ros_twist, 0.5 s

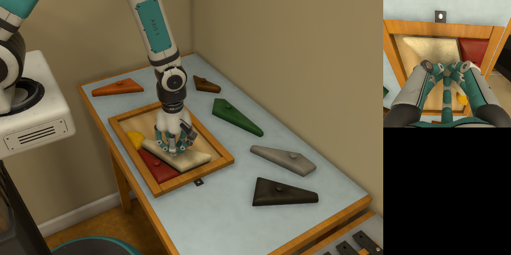R 422 -78 66, 0 0 -100, -63 78 0, 14, tips 0 -17 147, 16 -4 146, 8 12 146, -8 11 146, -14 -5 146. Base. Camera 113 -744 763, 37 67 -65, 87 -49 -2

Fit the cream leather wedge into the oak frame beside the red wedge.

twist: {linear: {x: -0.006, y: -0.004, z: -0.033}, angular: {x: 0.00, y: 0.00, z: 0.00}}
gripper: {position: 0.014}
thumb: {thumb_x: 0.000, thumb_y: 0.000, thumb_z: 0.000}
index: {index_x: 0.000, index_y: 0.000, index_z: 0.000}
middle: {middle_x: 0.000, middle_y: 0.000, middle_z: 0.000}
ring: {ring_x: 0.000, ring_y: 0.000, ring_z: 0.000}
little: {little_x: 0.000, little_y: 0.000, little_z: 0.000}
cmd_vel: {linear: {x: 0.000, y: 0.000}, angular: {z: 0.000}}
